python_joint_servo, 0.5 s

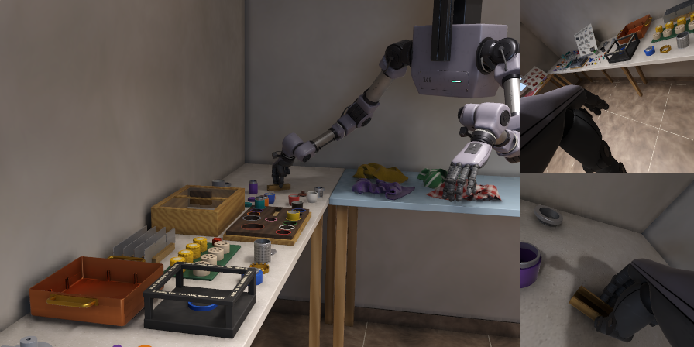R joints -14 42 74 7 -72 109, 260 -687 27, 0 0 -100, -29 -96 0, 20, tips 15 27 124, 22 62 126, 5 61 126, -11 40 63, -27 38 56. L joints 25 25 92 25 -80 1, 592 425 246, 0 0 -100, -100 0 0, 96, tips 15 12 123, 26 -105 124, 5 -106 125, -16 -106 122, -40 -102 103. Torso joints 612. Base. Camera 2035 1323 628, -63 -75 -20, -77 64 0
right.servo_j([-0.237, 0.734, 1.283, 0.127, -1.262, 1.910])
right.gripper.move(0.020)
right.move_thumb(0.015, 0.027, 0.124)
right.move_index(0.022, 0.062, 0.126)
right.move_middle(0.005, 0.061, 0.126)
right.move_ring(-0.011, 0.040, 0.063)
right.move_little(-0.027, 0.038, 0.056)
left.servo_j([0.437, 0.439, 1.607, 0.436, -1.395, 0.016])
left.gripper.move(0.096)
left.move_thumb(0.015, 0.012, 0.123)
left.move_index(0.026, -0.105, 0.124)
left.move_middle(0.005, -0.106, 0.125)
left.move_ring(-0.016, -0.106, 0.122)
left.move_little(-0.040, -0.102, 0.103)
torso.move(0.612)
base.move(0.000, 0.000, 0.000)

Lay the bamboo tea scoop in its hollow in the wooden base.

right.servo_j([-0.285, 0.790, 1.520, 0.164, -1.418, 1.900])
right.gripper.move(0.005)
right.move_thumb(0.016, 0.037, 0.122)
right.move_index(0.022, 0.057, 0.124)
right.move_middle(0.005, 0.057, 0.123)
right.move_ring(-0.011, 0.041, 0.057)
right.move_little(-0.027, 0.039, 0.053)
left.servo_j([0.438, 0.440, 1.607, 0.437, -1.395, 0.015])
